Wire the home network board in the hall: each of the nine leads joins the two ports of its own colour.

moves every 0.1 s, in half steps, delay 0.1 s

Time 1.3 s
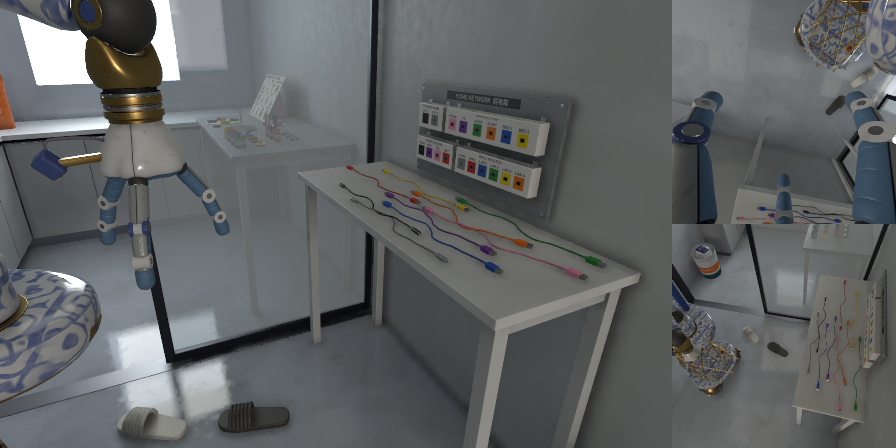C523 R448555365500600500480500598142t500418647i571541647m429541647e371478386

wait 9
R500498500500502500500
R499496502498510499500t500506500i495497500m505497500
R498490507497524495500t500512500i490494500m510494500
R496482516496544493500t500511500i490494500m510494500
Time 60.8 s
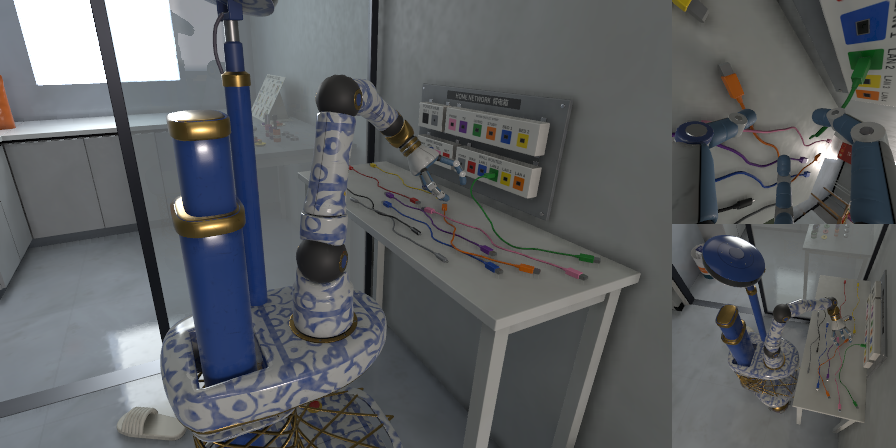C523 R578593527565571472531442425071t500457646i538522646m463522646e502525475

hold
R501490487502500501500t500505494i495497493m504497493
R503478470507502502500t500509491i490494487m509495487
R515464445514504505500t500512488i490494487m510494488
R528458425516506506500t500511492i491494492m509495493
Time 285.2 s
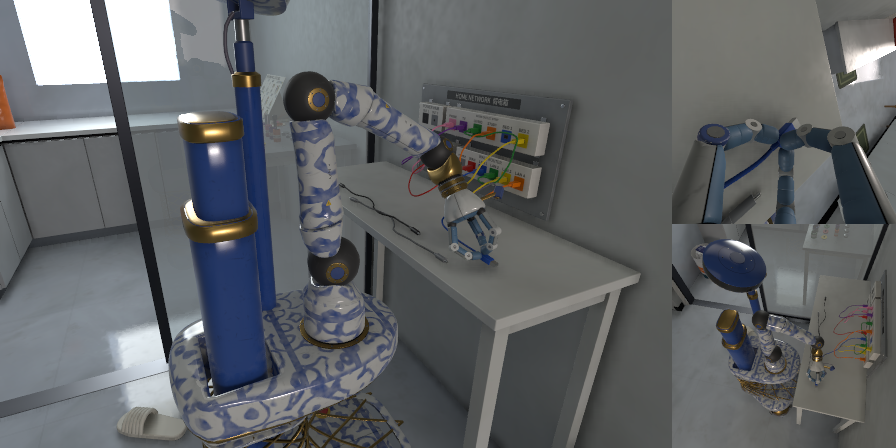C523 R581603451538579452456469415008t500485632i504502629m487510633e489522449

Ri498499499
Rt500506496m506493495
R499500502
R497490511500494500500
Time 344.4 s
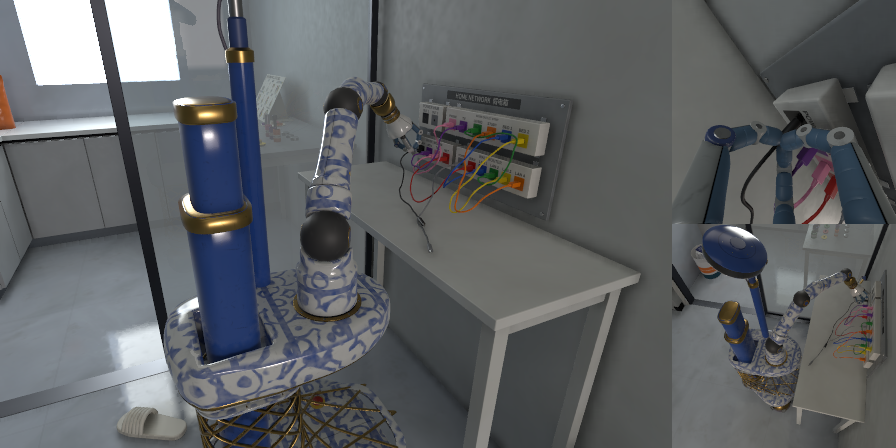C523 R566582608558578525569469434002t500490633i504503629m490506633e505534515

R487494491496498499500t500489500i514508504m491505500
R471490485492494500500i511506503
R453484470475480498500t500497500i505502501
R442482457458466498500i501501500m499500500
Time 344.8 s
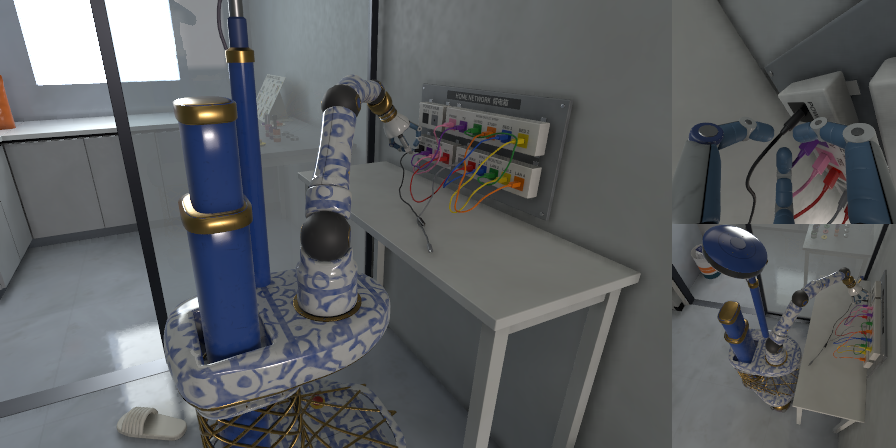C523 R563581605557579522571466438025t500479633i518510633m482510633e504532514

R443484454449458501500
R453490454445452503500
R460496454446448505500
R463496450446446507500
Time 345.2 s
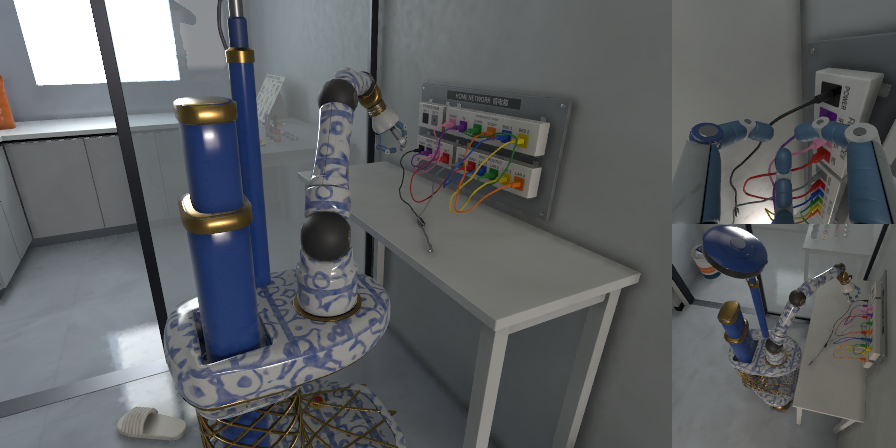C523 R551579596552585510585451480026t500479633i518511633m482510633e501529510

R465498445449446509500
R467502436449444511500
R471504425449442511500
R475508418449442511500
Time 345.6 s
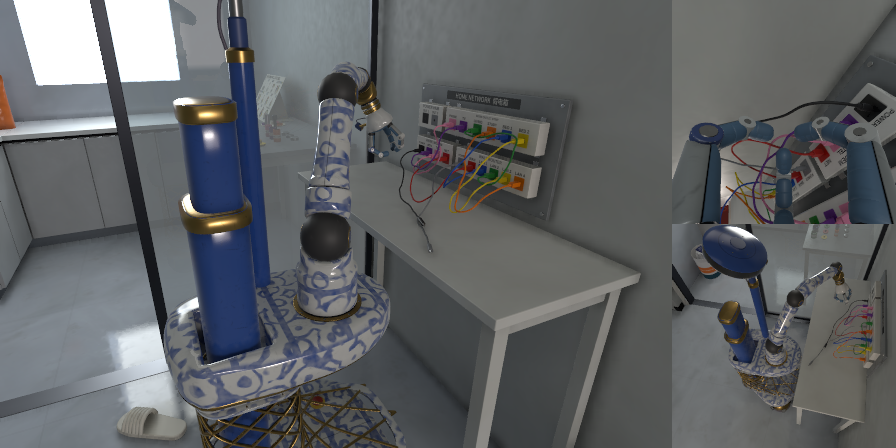C523 R544579583545589498584458533026t500479633i518511633m482510633e502525505

R478514411450444513500
R483518407448444515500
R492522409449444517500
R499526416449446519500
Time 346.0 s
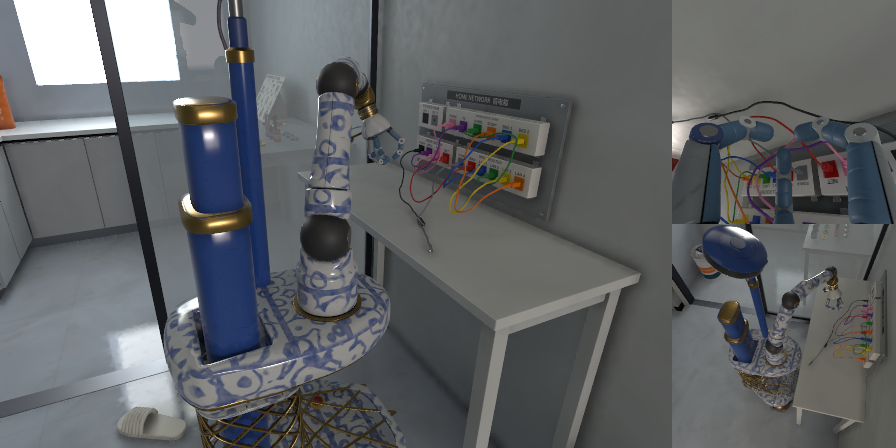C523 R540582564541590484563485576026t500479633i518511633m482510633e502519495

R507530422452448522500
R512534427453448524500
R520536431453448528500
R524538438454450532500
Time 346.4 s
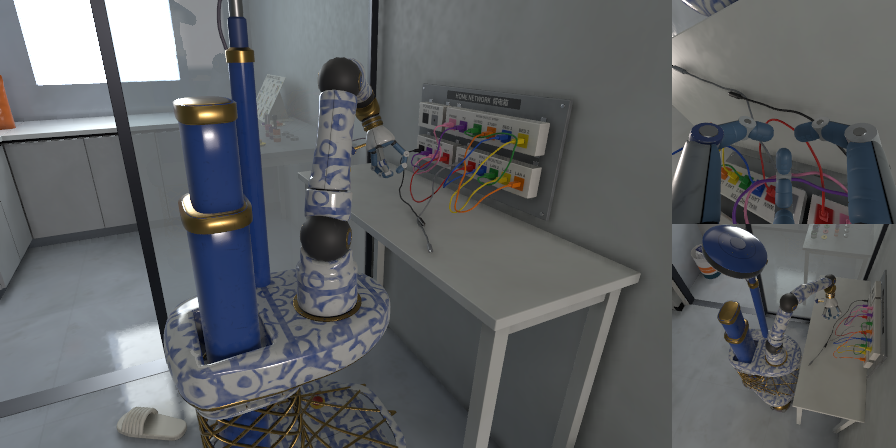C523 R542589547536588468528522593026t500479633i518511633m482510633e503517489

R529540441455454536500
R531540445458456537500
R536536454463460534500
R535528466470466528500
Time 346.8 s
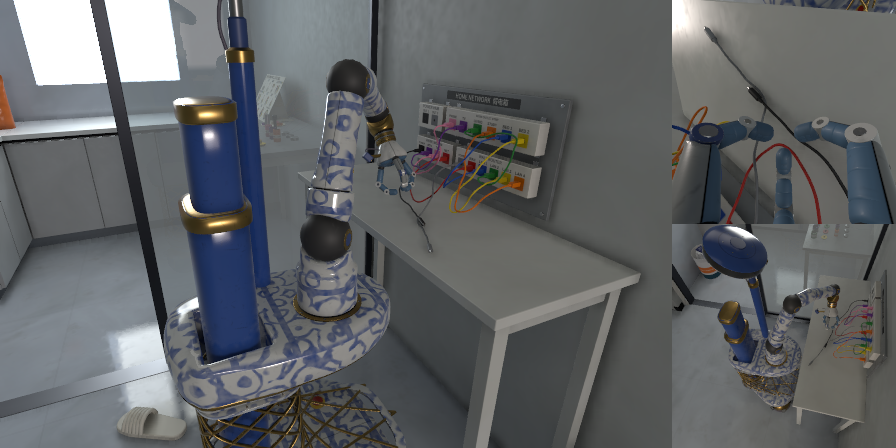C523 R548597534527583452487553584026t500479633i518511633m482510633e507518490

R530520480478476520500
R525512492486486510500
R516506498492492502500
R508502500
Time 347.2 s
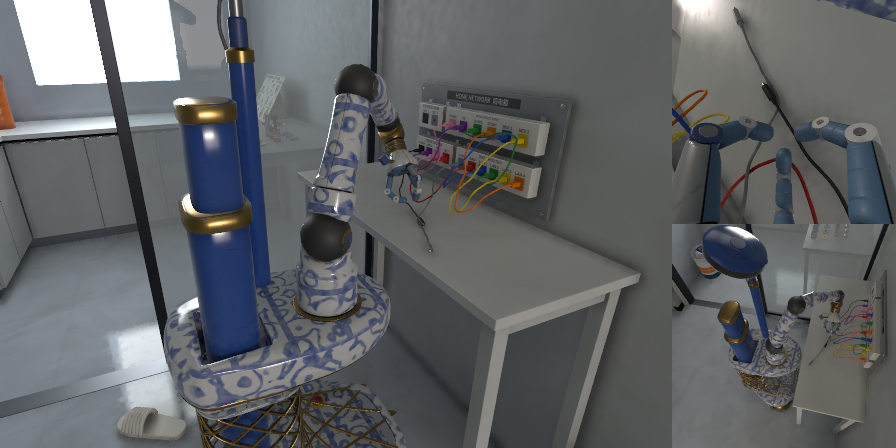C523 R554601530525579444468561572026t500479633i518511633m482510633e512520494

hold
R500500500500500500500
R500500500
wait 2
R503504495
R506508490500498500500
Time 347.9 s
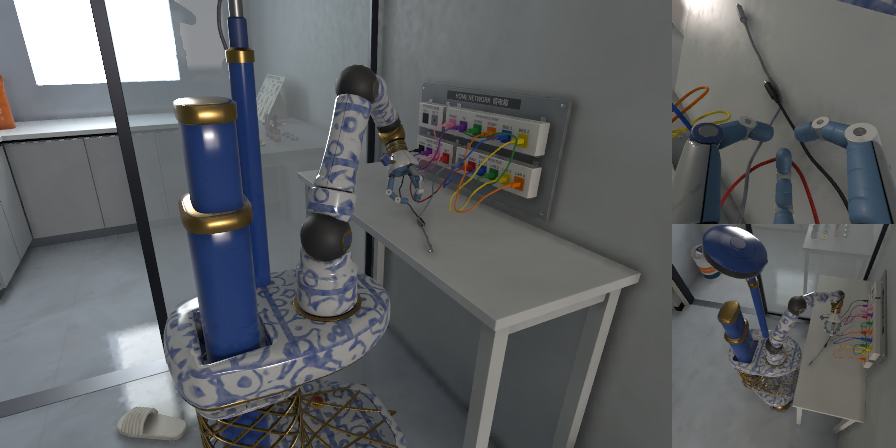C523 R554601530526579444467562571026t500479633i518511633m482510633e512521494

R509514485
R508518482500498500500
R508518483500496500500
R505516486
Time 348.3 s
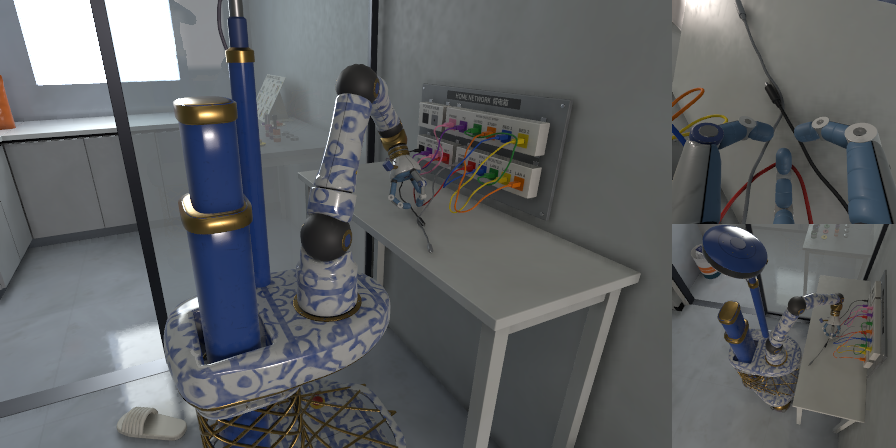C523 R556604527527579444466562571026t500479633i518511633m482510633e513520493

R503518489
R504518491
R503516495m501501500
R501514498500498500500
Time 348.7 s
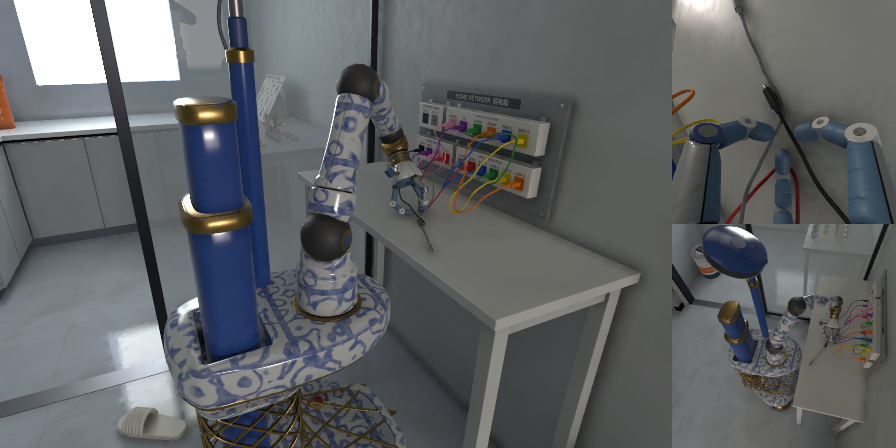C523 R557608525528579445465562571027t500479633i518511633m481509633e513520493

R500510498
Rm503503500
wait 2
Rt500505500i496498500m506500500
hold
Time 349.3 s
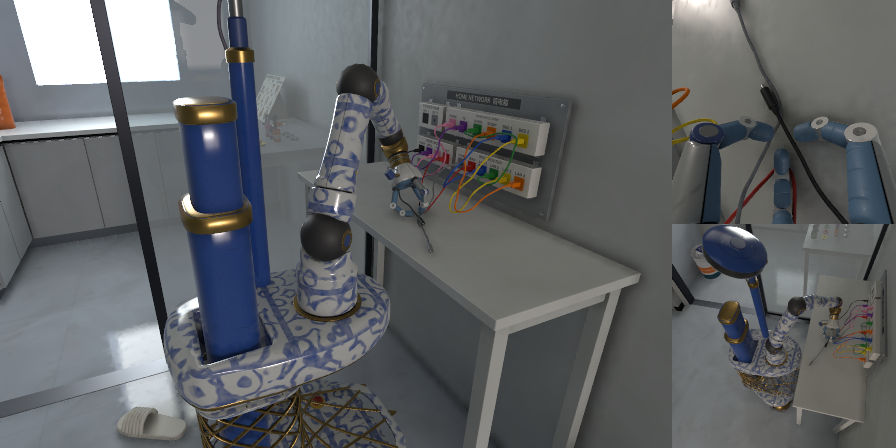C523 R557609525528579446465561571026t500479633i518510632m480508633e513520493

Rt500505500
Rt500504500i496498500m501503499
Rt500504500i496498500
Rt500504500i496498500m501503500
